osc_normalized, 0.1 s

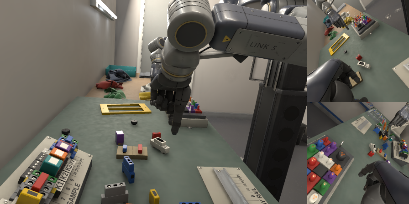R 357 -123 947, -2 0 -100, -7 100 0, 58, tips 15 -3 124, 15 96 125, 6 43 74, -10 41 63, -22 39 57. L 383 369 1003, 0 0 -100, 0 100 0, 21, tips 15 -21 124, 15 -72 126, 6 -43 74, -10 -40 66, -21 -39 60. Base. Camera 470 817 1179, -8 -96 -28, -99 6 8

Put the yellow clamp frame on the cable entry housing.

[0.131, -0.011, -0.033, 0.006, 0.008, 0.036, -0.18, 0.000, 0.000, 0.000, 0.000, 0.000, 0.000, 0.000, 0.000, 0.000, 0.000, -0.001, 0.006, 0.000, 0.000, 0.000, 0.000, 0.000, 0.000, 0.000, 0.000, 0.000, 0.55, 0.000, 0.000, 0.000, 0.000, 0.000, 0.000, 0.000, 0.000, 0.000, 0.000, 0.000, 0.000, 0.000, 0.000, 0.000, 0.000, 0.000, 0.000]
